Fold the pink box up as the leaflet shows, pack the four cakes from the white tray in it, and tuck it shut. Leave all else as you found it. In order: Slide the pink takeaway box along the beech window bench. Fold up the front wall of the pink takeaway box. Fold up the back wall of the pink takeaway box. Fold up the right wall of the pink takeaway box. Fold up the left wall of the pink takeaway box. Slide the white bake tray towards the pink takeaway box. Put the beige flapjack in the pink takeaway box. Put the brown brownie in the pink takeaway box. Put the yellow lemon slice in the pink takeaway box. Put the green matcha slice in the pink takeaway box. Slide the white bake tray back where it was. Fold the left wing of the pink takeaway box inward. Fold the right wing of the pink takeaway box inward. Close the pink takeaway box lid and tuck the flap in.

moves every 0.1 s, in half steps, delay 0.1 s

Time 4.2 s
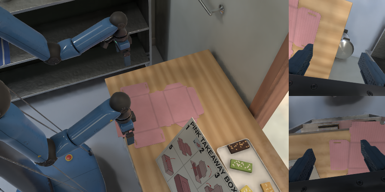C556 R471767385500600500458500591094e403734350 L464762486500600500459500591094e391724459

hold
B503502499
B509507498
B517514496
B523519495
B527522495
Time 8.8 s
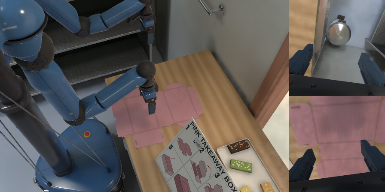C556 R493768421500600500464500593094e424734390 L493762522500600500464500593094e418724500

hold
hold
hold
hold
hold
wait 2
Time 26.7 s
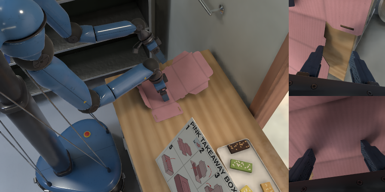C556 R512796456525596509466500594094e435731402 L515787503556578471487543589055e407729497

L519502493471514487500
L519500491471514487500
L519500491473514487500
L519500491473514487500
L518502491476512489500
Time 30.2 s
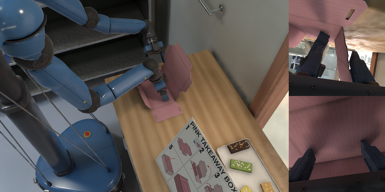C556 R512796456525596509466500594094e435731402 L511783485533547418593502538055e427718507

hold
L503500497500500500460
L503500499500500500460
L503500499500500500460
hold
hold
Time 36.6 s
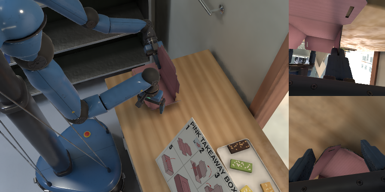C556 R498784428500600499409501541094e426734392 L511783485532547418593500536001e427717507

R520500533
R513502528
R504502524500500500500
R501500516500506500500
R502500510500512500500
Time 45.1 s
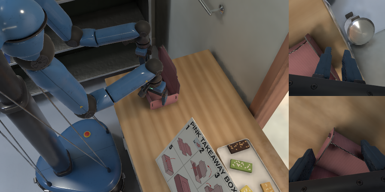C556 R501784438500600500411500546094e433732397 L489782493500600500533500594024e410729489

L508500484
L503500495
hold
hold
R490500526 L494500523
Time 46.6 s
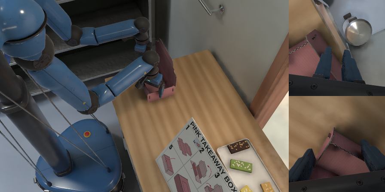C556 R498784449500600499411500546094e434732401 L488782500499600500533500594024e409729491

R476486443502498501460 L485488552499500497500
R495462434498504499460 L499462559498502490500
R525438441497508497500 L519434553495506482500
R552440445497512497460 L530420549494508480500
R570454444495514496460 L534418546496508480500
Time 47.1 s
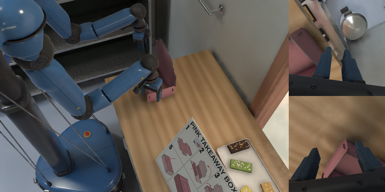C556 R498775435502600500413502549066e430733396 L489771513509600497536500593024e407729495

R580466442494516493461 L532418546494508480500
R584476442495516491500 L529420542491508481500
R584478442493518490500 L524434533492506485500
R583478444491520491500 L519452522493504490500
R583478444489522490500 L508476510
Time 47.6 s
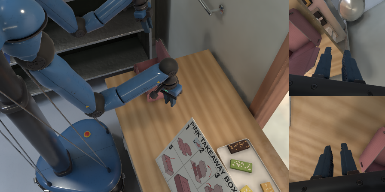C556 R521767420508600494422510562020e442730397 L496751524525596489542500591024e413726502

R585478445487524490500 L503492503
R587476446487524490500
R584474446489524490500
R583474446489526490500
R582474443489526490500
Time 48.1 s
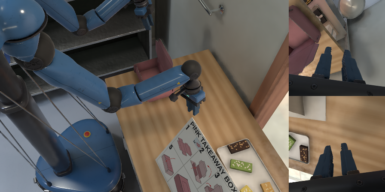C556 R544760404513597481439523576020e459723398 L497749525526596488542500591024e415725503

R582476443489524490500
R582478443490524493500
R582480443490526493500
R579480444488524492500
R565484455490518493500
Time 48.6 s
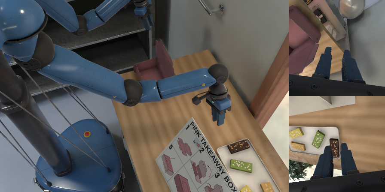C556 R567755388513594468461534586020e478710396 L497749524526596488542500591024e415725503

R546488468494514495500
R523494484
R506496496498502499500
hold
hold
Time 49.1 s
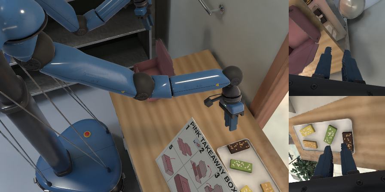C556 R575752382512592463470539587020e489699395 L497749524526596488542500591024e415725503

hold
hold
R500504500 L500504500
R499512502e498514499 L500512500e500512500
R499524502e498530499 L498524499e500528500
R500536500e498540499 L498536499e500540500
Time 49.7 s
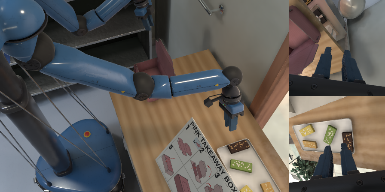C556 R575754382513592463470539587020e488700395 L497750524526596488542500591024e415726503

R500546500e500544500 L500546500e498542499
R500552500e498544499 L502552501e496544498
R500550500e500544500 L500550500e498544499
R500546500e500544500 L498546499e498544499
R500542500e498544499 L498542499e500542500
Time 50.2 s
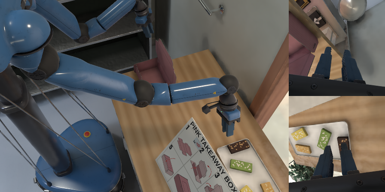C556 R575767382512592463469539587020e488711395 L497763524526596488542500591024e414738503

R500538500e498544499 L500538500e500542500
R500540500e498544499 L500540500e500542500
R500542500e498544499 L500542500e500542500
R500544500e498544499 L500544500e500542500
R500542500e498544499 L500542500e500542500
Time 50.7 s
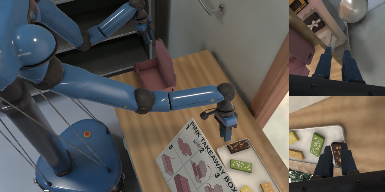C556 R575779382513592463469539587020e488723395 L497775524526596488542500591024e414750503

R500540500e498544499 L500540500e500542500
R500532500e498544499 L500532500e502540501
R500522500e498536499 L498522499e504532502
R498510499 L498510499
hold
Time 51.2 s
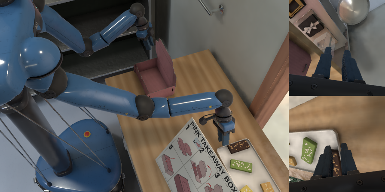C556 R575789383513592463469539587020e488735395 L497785524526596488542500591024e415761503

hold
hold
hold
R503518493
R504534486501500498500
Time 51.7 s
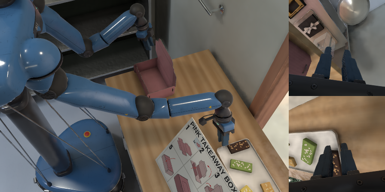C556 R575789382513592463470539587020e488735395 L497785524526596488542500591024e415761503

R503530488 L500500500
R502520492
R500510496
R501502498
hold
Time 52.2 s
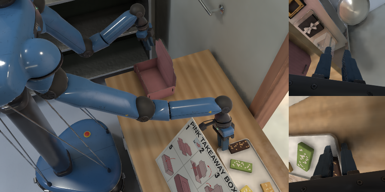C556 R576795380513592463470539587020e489734394 L497785524526596488542500591024e415761503

hold
R500500500500500500480
hold
hold
hold
hold
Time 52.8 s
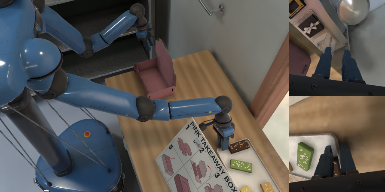C556 R576795380513592463470539587011e489734394 L497785524526596488542500591024e415761503

hold
hold
R498500504
R497500507
hold
hold
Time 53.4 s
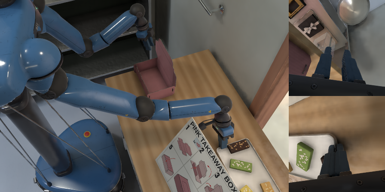C556 R576795381513592463470539587004e489735394 L497785524526596488542500591024e415761503

hold
R493500510504500502500
R488500521505500503500
R483500532507500503500
R478500543512500503500
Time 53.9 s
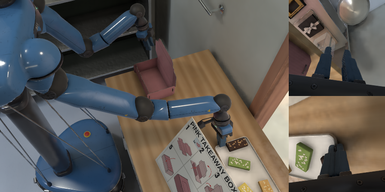C556 R574795384512593466470536588004e488736395 L497785524526596488542500591024e415761503

R473500554514500504500
R470500559515500505500
R470500561515500505500
R468500560515498505500
R467500562515498505500
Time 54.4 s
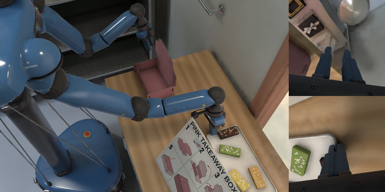C556 R566795399508597479468522592004e484740398 L497785524526596488542500591024e415761503

R469500563515500505500
R469502563516500508500
R469502563516500508500
R467502562515500505500
R467502562515500505500
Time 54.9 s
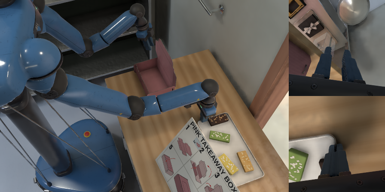C556 R558795417503600494467506594003e479744402 L497785524526596488542500591024e415761503

R467502562517500506500
R467500562516498508500
R469500563516498508500
R469500563517500506500
R472500555515500505500
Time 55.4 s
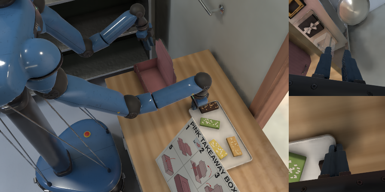C556 R549795434497600509467491594003e475747405 L497785524526596488542500591024e415761503

R476500546511500505500
R482500534509500504500
R487500523507500503500
R494500513
hold
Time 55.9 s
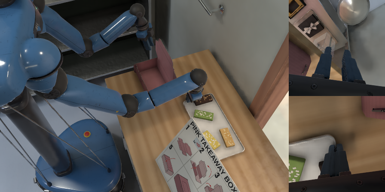C556 R544795444494598517468482593003e472749407 L497785524526596488542500591024e415761503

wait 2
R498500499502498501513
hold
R500500500
hold
R500500500500500500500
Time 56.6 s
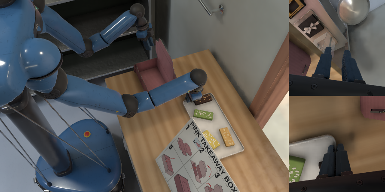C556 R544795444494598518467481593014e472749407 L497785524526596488542500591024e415761503

hold
hold
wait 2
R501470494500500500539
R504446486500502500500
R515458478498516499500
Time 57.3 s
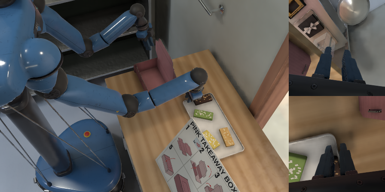C556 R544791443494598518468481593016e473749407 L497785524526596488542500591024e415761503

R523486469496530498500
R528496464495534496500
R529496465495534496500
R528498464495536497500
R528496464495536497500
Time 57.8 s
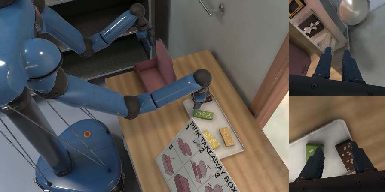C556 R551787434501599515495485599055e475748404 L497785524526596488542500591024e415761503

R528496464495534496500
R528496464495534496500
R528496462495536497500
R528496464495536497500
R526498463495534497500
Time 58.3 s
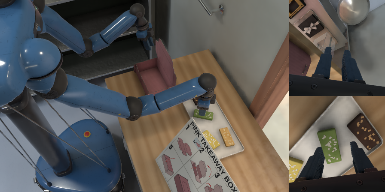C556 R559786424508599509528489595055e477746402 L497785524526596488542500591024e415761503

R526498463495534496500
R525496465495536496500
R523496464495536496500
R526498463495534496500
R526498463495534496500
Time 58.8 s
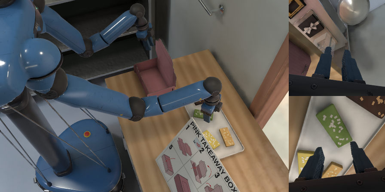C556 R566786414513599500558492581055e480743400 L497785524526596488542500591024e415761503

R527496462495536497500
R527496462495536496500
R527496462495534496500
R527496460495534496500
R528494462495534496500
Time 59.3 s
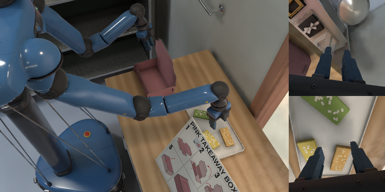C556 R573785404515599491582493557055e485738398 L497785524526596488542500591024e415761503

R528496462494536495500
R526494463494536495500
R525494465495534496500
R520496472497526497500
R513496482497518497500
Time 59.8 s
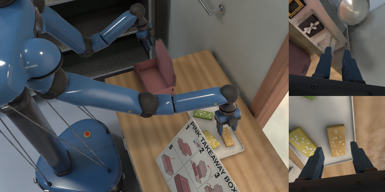C556 R581784394514597482596491528055e492730396 L497785524526596488542500591024e415761503

R505498489498510499500
R502498496
hold
hold
R497518503500500500500
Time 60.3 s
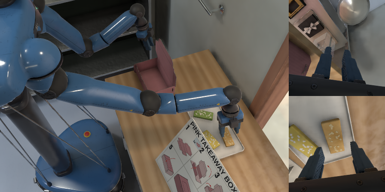C556 R582784392513597480597491522055e495726395 L497785524526596488542500591024e415761503

R497534503500502500500
R499536502
R502528501
R499524502
R497518501
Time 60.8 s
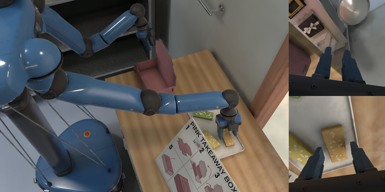C556 R582792392513597480597491521055e495725396 L497785524526596488542500591024e415761503

R498510499
hold
hold
hold
R500500500500500500476
hold
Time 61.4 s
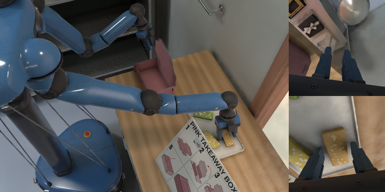C556 R581794392513597480597491521055e495725396 L497785524526596488542500591024e415761503

hold
hold
hold
hold
hold
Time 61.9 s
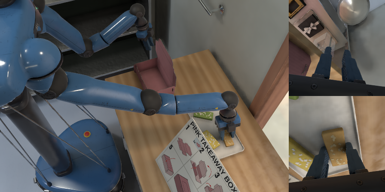C556 R582794392513597480597491521036e495725396 L497785524526596488542500591024e415761503

hold
hold
R500498500 L500498500
R500490500e500492500 L500490500e500490500
R500474500e500476500 L500472500e500474500
R498456499e498464499 L500458500e502462501
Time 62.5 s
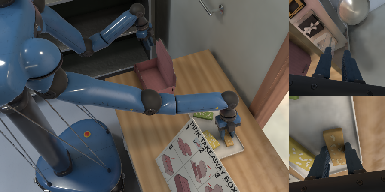C556 R582793392513597480597491521033e495724396 L497784524526596488542500591024e415761503

R497450501e498462499 L498452499e502458501
R497454501e498462499 L498454499e502458501
R500464500e500458500 L500464500e498460499
R500480500e503466499 L500480500e496472498
hold
